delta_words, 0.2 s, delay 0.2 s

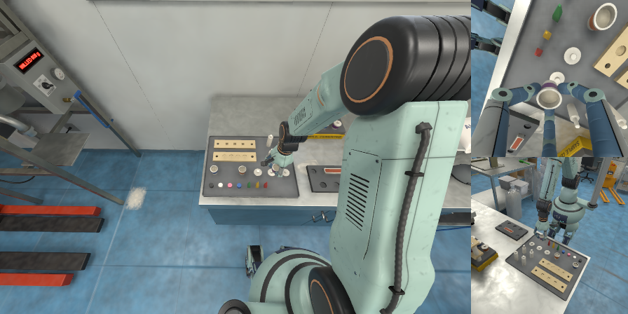R 185 675 352, -1 100 0, 2 0 100, 30, tips 0 -24 146, 20 12 146, -18 10 146. Base. Camera 782, 0 86 52, 100 0 0

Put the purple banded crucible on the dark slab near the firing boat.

R right 102 near 13 tipright 1 close 15t500507498i491493496m509495496 B500500500
